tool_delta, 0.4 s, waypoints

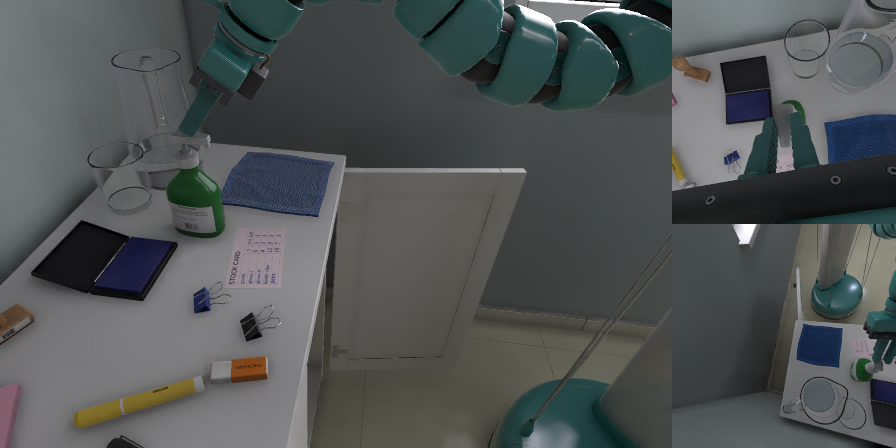R -176 254 522, -58 82 2, 4 0 100, 15. Camera 1237, 2 62 78, 100 -4 0

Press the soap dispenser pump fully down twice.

R518501509500490500485
